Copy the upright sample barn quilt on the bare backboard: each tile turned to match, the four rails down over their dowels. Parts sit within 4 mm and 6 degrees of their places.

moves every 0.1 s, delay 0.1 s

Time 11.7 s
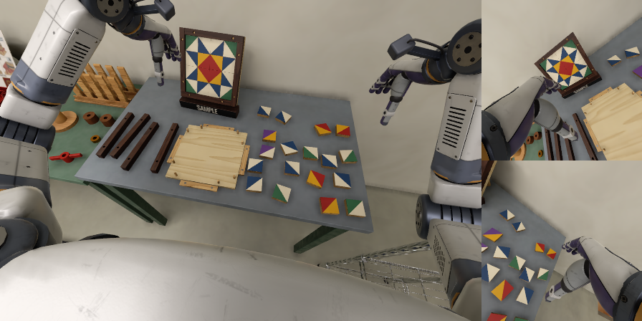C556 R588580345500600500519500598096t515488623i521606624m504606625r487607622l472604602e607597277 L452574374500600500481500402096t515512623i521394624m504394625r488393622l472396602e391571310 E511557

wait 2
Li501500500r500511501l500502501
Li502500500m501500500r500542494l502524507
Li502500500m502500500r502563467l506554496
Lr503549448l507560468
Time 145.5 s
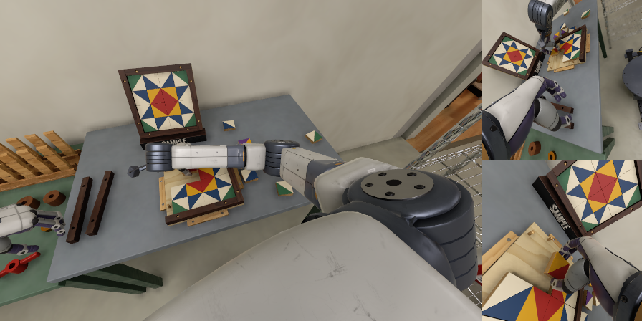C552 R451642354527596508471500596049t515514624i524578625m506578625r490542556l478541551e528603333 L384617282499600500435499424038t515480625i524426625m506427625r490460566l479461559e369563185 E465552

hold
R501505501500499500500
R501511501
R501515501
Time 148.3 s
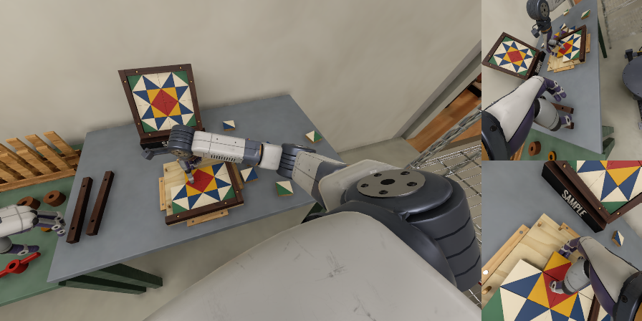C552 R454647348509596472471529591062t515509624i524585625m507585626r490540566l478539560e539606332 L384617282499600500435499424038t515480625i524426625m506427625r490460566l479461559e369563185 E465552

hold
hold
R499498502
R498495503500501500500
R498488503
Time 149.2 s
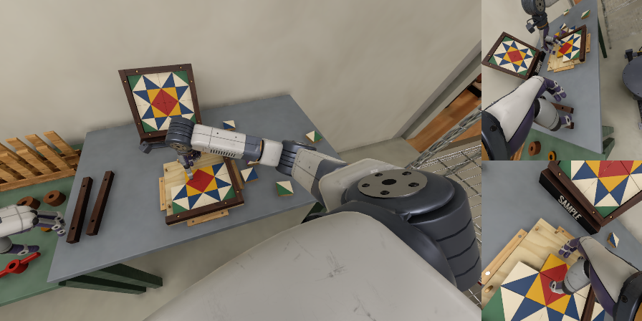C552 R455641350507596472471528591063t515508624i524585625m507586626r490540566l478539560e541604334 L384617282500600500435499424038t515480625i524426625m506427625r490460566l479461559e369563185 E465552

R550494524504493503500
R555498526504493503500e564485500
R555499527504493503500e564480498
R556499527504493503500
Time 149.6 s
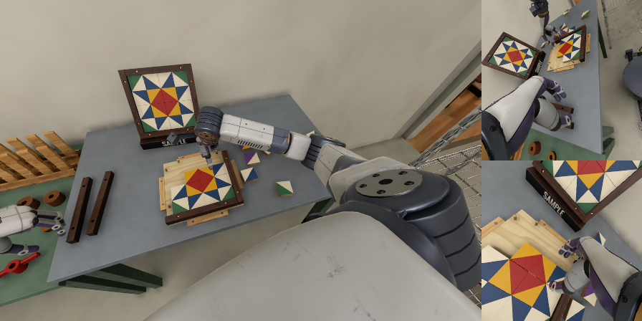C552 R473637359506597478462522590063t515508624i524586625m507586626r490540566l478539560e560600335 L384617282500600500435499424038t515480625i524426625m506427625r490460566l479461559e369563185 E465552

R555500526504493503500
R555500527504493503500
R555500527504493502500
R555500527504493502500
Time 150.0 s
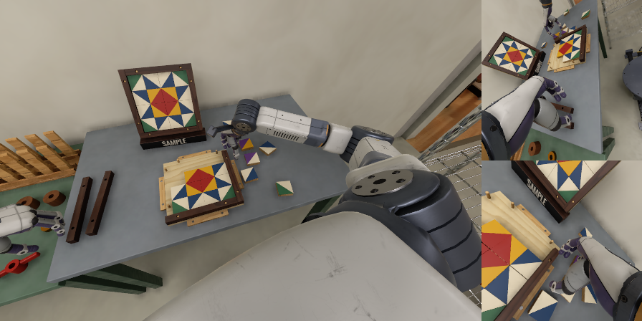C552 R494637369504599484453516587063t515508624i524586625m507586625r490540566l478539560e584590331 L384617282500600500435499424038t515480625i524426625m506427625r490460566l479461559e369563185 E465552

R555500527504493502500
R554501526505493503500
R551503524505493503500
R543512520505493502500
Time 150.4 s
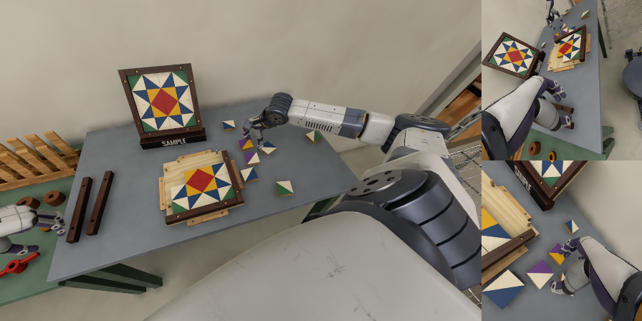C552 R516637380503600491444509582063t515508624i524586625m507586625r490540566l478539560e601576326 L384617282500600500435499424038t515480625i524426625m506427625r490460566l479461559e369563185 E465552

R532520515504493502500
R519524509504493502500
R510521505504493501500
R503514501503495501500
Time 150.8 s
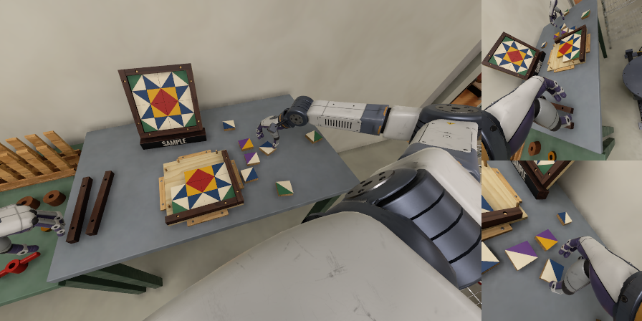C552 R529643387500600497436503577063t515508624i524586625m507586626r490540566l478539560e607568322 L384617282500600500435499424038t515480625i524426625m506427625r490460566l479461559e369563185 E465552

hold
R500501500501500500500
hold
R500500500
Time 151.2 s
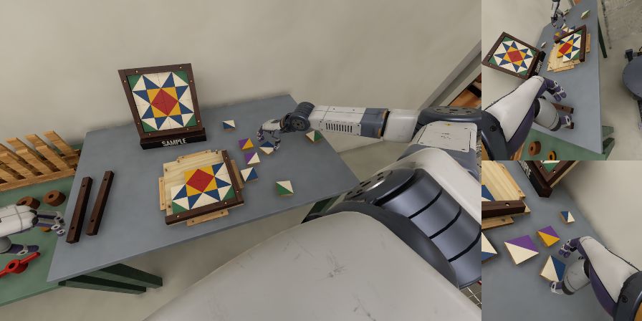C552 R530647387500600499433500574063t515508624i524586625m507586626r490540566l478539560e607568322 L384617282499600500435499424038t515480625i524426625m506427625r490460566l479461559e369563185 E465552

hold
R500503500
R500508500
R500512500
R500514500
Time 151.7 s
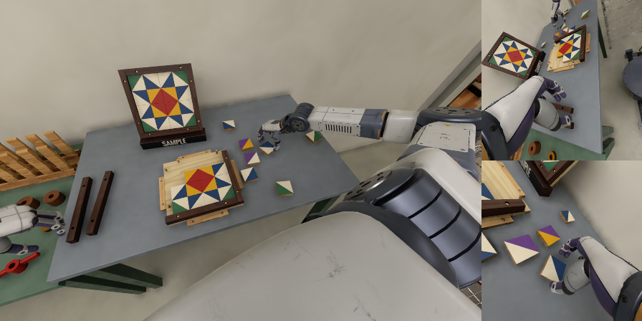C552 R530648387500600500433500574063t515508624i524586625m507586625r490540566l478539560e607569322 L384617282499600500435499424038t515480625i524426625m506427625r490460566l479461559e369563185 E465552

R500512500t500505500i500495500m500495500
R500509499
R500505500t500505500i500495500m500495500
Rt500504500i500495500m500495500
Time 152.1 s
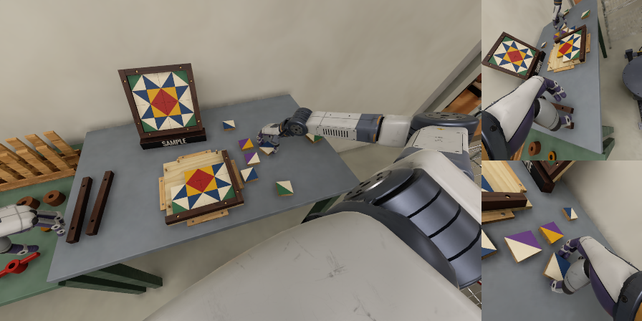C552 R530652387500600500433500574056t515511624i524582625m507582626r490540566l478539560e606572322 L384617282499600500435499424038t515480625i524426625m506427625r490460566l479461559e369563185 E465552

R500501500t500504500i500495500m500495500
Rt500499500i500499500m500499500
R500496500t500505500i500499500m500498499l501500499
R500488500t501511499i500497500m500496499r500500497l501500497
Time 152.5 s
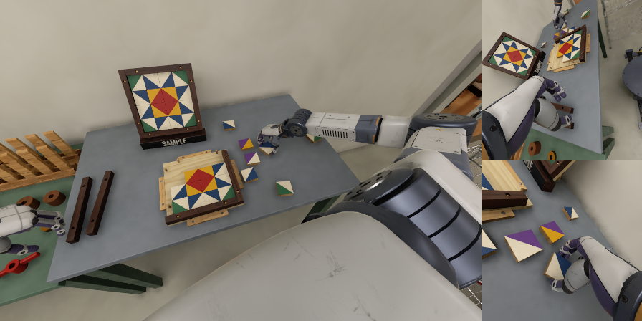C552 R530653387500600500433500574052t515512624i524579626m507579626r490540566l478539560e606573322 L384617282499600500435499424038t515480625i524426625m506427625r490460566l479461559e369563185 E465552

R496477499500501500500t501515498i499494499m500494498
R488469495500504500500t501513498r500500497l501500497
R473470489500505500500t500514498i499492499m499492498r500500497l501500498
R459478483500506500500l501500498
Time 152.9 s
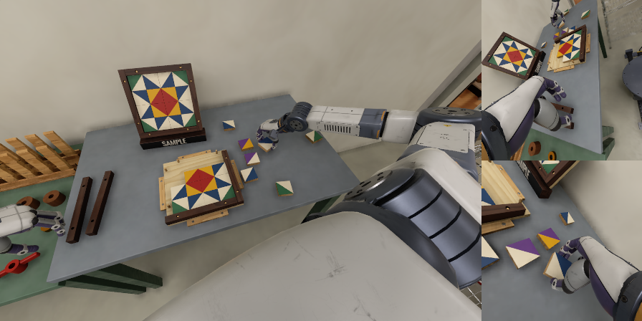C552 R527644386500600500435500576050t515514624i523579625m507579625r490540563l479539556e607569322 L384617282499600500435499424038t515480625i524426625m506427625r490460566l479461559e369563185 E465552

R448488479500506500500m500493499r500500497l500500498e478532510
R444495478500507500500l500500498
R442499477500507500500r500501497l500500498
R443500477500507500500
